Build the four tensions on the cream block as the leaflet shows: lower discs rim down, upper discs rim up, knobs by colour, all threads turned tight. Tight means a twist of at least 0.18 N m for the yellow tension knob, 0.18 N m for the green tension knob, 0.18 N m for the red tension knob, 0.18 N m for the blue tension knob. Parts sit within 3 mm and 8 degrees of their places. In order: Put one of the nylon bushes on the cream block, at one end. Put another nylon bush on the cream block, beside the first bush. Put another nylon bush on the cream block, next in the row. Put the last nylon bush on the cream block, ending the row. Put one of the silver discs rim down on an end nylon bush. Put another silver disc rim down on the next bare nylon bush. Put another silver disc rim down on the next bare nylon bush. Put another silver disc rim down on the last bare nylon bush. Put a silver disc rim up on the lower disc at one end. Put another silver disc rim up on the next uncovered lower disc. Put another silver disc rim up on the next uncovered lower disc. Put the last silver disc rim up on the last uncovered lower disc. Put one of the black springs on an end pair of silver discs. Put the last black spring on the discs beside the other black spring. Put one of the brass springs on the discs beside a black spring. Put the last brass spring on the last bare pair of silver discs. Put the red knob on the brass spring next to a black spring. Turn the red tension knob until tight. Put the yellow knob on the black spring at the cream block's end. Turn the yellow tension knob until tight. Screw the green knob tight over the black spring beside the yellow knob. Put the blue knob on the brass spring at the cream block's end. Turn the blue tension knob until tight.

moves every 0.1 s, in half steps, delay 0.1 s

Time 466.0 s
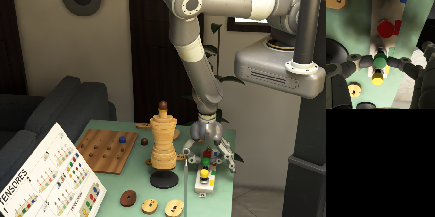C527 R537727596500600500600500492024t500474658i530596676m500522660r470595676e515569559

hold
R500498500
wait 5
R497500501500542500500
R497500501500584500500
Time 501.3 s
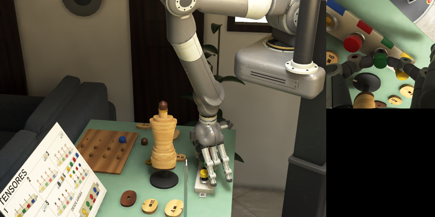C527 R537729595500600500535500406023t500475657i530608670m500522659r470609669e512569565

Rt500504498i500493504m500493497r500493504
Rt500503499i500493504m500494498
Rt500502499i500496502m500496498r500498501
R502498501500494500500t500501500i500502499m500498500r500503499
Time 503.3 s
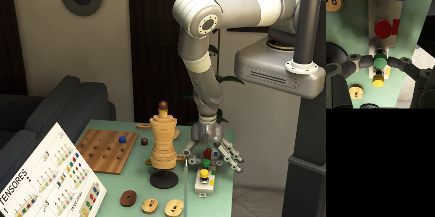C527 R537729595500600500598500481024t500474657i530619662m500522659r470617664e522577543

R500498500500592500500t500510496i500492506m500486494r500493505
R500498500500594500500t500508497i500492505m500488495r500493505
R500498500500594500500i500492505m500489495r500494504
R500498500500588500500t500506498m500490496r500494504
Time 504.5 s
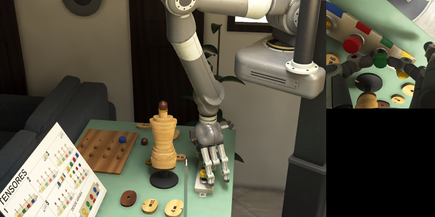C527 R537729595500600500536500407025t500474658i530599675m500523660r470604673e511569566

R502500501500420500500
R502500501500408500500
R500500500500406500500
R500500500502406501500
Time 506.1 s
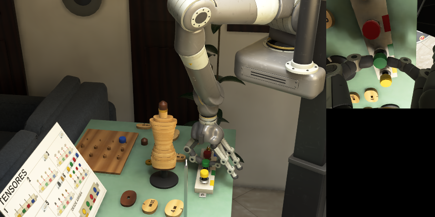C527 R537729595500600500586500449023t500475657i530612667m500521659r470614666e519574549

R500498500500594500500t500507497i500492505m500490496r500492505
R501500503498586499500t500506497i500492505m500491496r500492505
R501498503498552499500t500505498i500492505m500493497r500492505
R500498500500518500500i500493504r500493504
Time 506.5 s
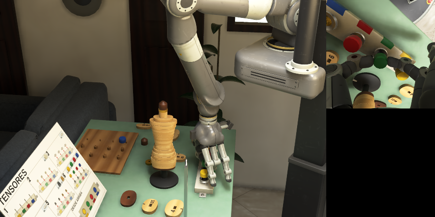C527 R537729595499600500536500407024t500475657i530603672m500522659r470606671e512569564

Rt500504499m500493498
Rm500494498
Rt500503499m500495499
R502500501500492500500t500501499i500501500m500498499r500501500
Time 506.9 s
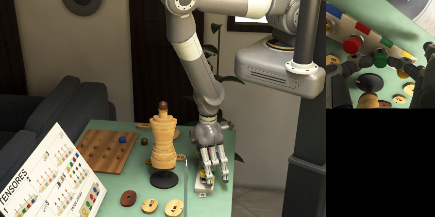C527 R537729595499600500533500405025t500474658i530598675m500523660r470600674e511569566

R502500501500482500500t500499500m500501500
R502500501500452500500t500498500m500502500
R500500500500420500500t500498500
R500500500500408500500e534524423
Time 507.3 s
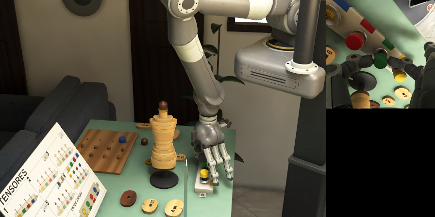C527 R537729596500600500557500418028t500473658i530599675m500524660r470601674e513570562

R500500500500406500500
R498500499500406500500
R500500500501412503500
R500500500501446503500
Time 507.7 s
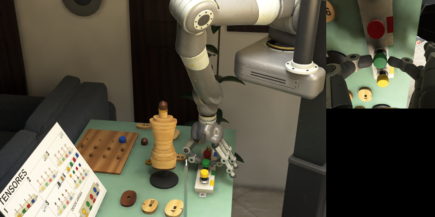C527 R537729595500600500597499477029t500472658i530599675m500525660r470601674e520575547

Ri500506496r500505496
hold
Rr500505497
Rt500504500i500522484m500497500r500521485
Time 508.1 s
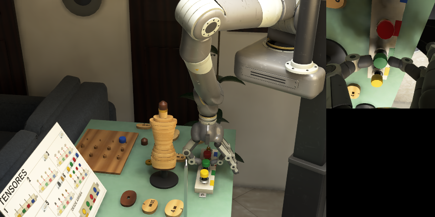C527 R537729596500600500600500492029t500472658i530603672m500525660r470604671e524578541

R501500498500506500500t500504499i500519486m500495498r500518487
R500500500500516500500t500508497i500510493m500489495r500508494
R500500500500548500500t500509496i500493505m500486493r500496503
R502500501500580500500i500492506m500488494r500492506
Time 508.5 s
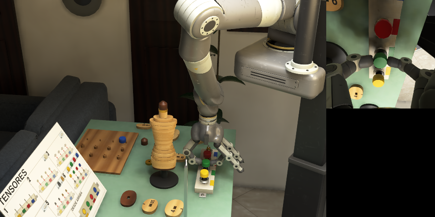C527 R537729595500600500598500481024t500474657i530620661m500522659r470620661e523577542

R502498501498592499500i500492506m500488495r500492506
R502498501498594499500i500492505m500489495r500492505
R502498501500594500500t500507497i500492505m500490496r500492505
R502498501501588498500t500506498i500492505m500492497r500492505
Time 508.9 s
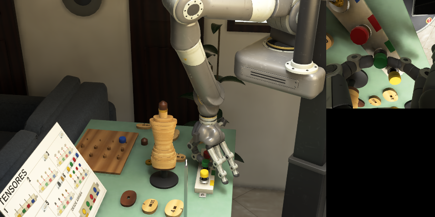C527 R537729595499600500562500422023t500475657i530609669m500522659r470610668e515572556

R502498501499554497500t500505498i500492505m500493497r500492505
Rt500504499i500492504m500494498r500492505
Rt500503499i500493504m500495498r500493504
Rm500495498
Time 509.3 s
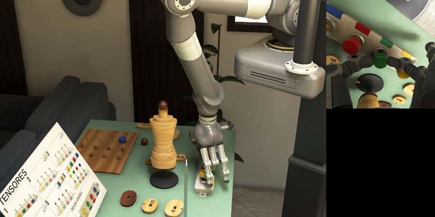C527 R537729595500600500533500405024t500475658i530600674m500522660r470601674e511569566

Rt500502499i500498501m500497498r500499500
R502500501500494500500t500501500i500501499m500499500r500501499
R502500501500482500500t500499500i500502499m500501500r500503499
R500500500499450502500t500498500m500502500
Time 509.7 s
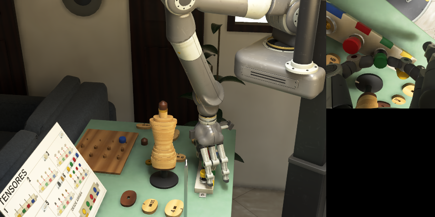C527 R537729595500600500536500407025t500474658i530597675m500523660r470599675e511569566

R500500500499420502500t500498500e528522427
R500500500500408500500
R500500500502406501500
R498500499499406502500t500499500
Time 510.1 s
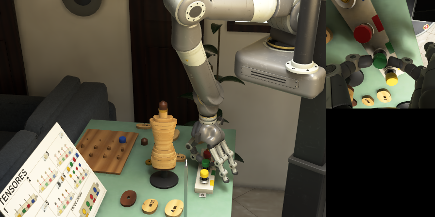C527 R537729595501600500582499443029t500472658i530599675m500525660r470601674e516572554

R500500500499412502500
R500500500499446502500
hold
hold
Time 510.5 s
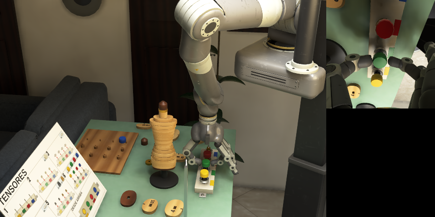C527 R537729595500600499600500492030t500471658i530599675m500525660r470601674e524578542

hold
R500500500502506501500t500504500i500526482m500497500r500523483
R500500500502516501500t500504499i500524484m500495498r500522484
R500500500500548500500t500504500i500521484m500498500r500520485
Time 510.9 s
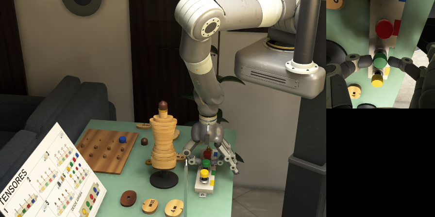C527 R537729595500600500599500488028t500472658i530611668m500524660r470611668e524578541

R500500500498580499500t500503499i500506495m500495498r500507494
R501498503500592500500t500507497i500498502m500490495r500496503
R502498501500594500500t500509496i500494505m500485493r500492506
R500500500500594500500t500508496i500492507m500487494r500492506e468478571
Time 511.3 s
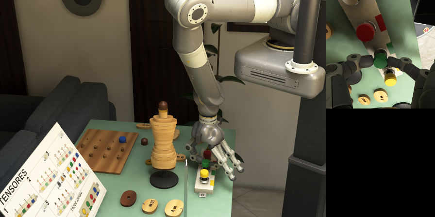C527 R537729595499600500575501434024t500474658i530621661m500522660r470621660e517573552

R500498500499588497500i500491507m500489495r500492506
R500496500499554497500t500506497i500492506m500491496r500492505
R499498502t500505498m500492497r500492505
R500498500500500500500t500504498i500497502m500493497r500492505
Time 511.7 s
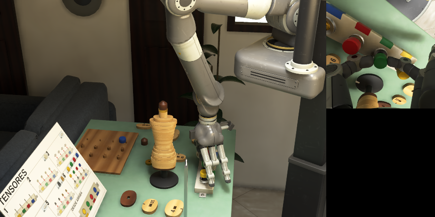C527 R537729595500600500533500406023t500475657i530611669m500522660r470611667e512569565

Rt500503499i500498501m500495498r500492505
Rt500502499i500499500m500496498r500495503
R500498500500494500500t500501500i500501499m500498500r500501499
R500498500500484500500t500499500i500501499m500501500r500505497
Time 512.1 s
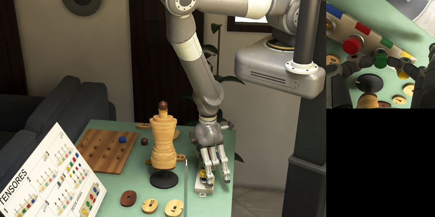C527 R537729595500600500534500406024t500474658i530608670m500522660r470603672e511569566

R502500501500452500500t500498500i500502499m500502500
R502500501500420500500t500498499
R500500500499408502500e535526421
R500500500499406502500
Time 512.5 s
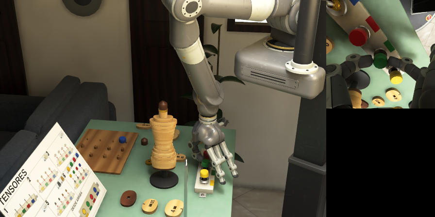C527 R537729595500600500571500430029t500472658i530610669m500525660r470608669e514571558

R500500500500406500500
R500500500502412501500
R500500500501446503500
hold
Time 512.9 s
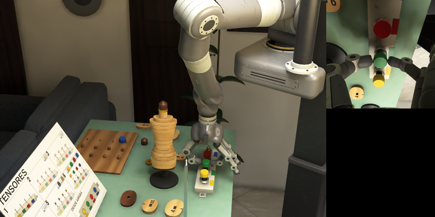C527 R537729595500600500599500490029t500472657i530610669m500524660r470608669e523577543

R499500502500500500500
hold
hold
R501500498500506500500t500504501i500515488m500498500r500517488
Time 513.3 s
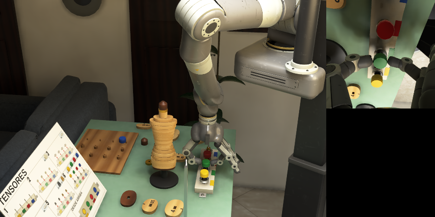C527 R537729596500600500600500492029t500472657i530610669m500524660r470608669e524578541

R501500498500516500500t500505499i500512490m500494497r500515490
R501500498500548500500t500508498i500506495m500488495r500505496
R502500501500580500500t500510496i500496503m500485493r500494505
R501500503500592500500t500509496i500492506m500488494r500491507
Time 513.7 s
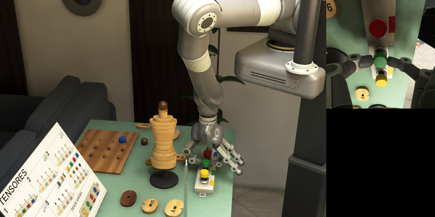C527 R537729595500600500594500466024t500474658i530620661m500522659r470618663e522576544

R501498503498594499500i500492506m500489495r500495503e463472567
R502498501498594499500t500507497i500492505m500490496r500496503
R502498501500588500500t500506498i500492505m500491497r500495503
R502498501500554500500t500505498i500492505m500493497r500493504
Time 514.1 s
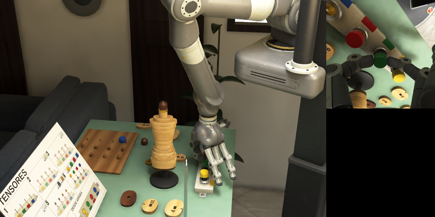C527 R537729595499600500548500412023t500475657i530610668m500522659r470611668e514571559

Rt500504498i500492505m500494497r500496502
Ri500492505m500495498r500495503
R502500501498498499500t500503498i500493504m500496498r500495503
Rt500503499i500497501r500496502
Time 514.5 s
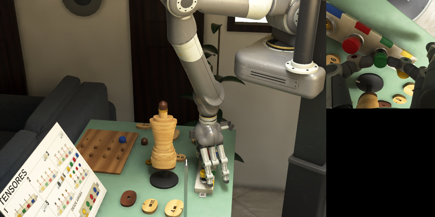C527 R537729595499600500533500406024t500474658i530601674m500522660r470604672e512569564

Rm500496499r500499500
Rt500502499i500501499m500497499
R502500501500494500500t500501500i500501500m500499500
R502500501500482500500t500499500m500501500r500501500
